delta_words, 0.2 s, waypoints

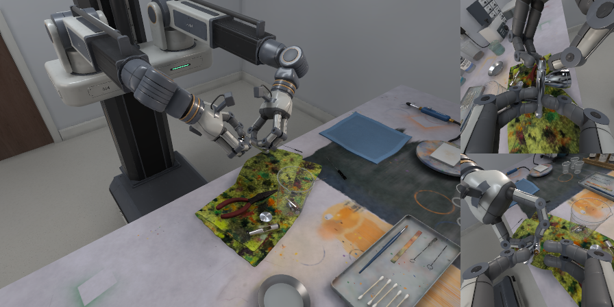R 24 414 572, 72 67 21, 13 17 -98, 17, tips 0 -18 130, 12 17 131, -12 16 131. L 59 442 575, -40 60 -69, -58 42 70, 5, tips 0 15 130, 12 -7 131, -12 -7 131. Camera 543, -2 62 78, 100 3 0

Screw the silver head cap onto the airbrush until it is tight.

R right 1 near 3 tipnear 20 ccw 19 tipright 6 close 1t500501500i500501500m500500500 L right 0 close 5t500482489i500517486m500517488
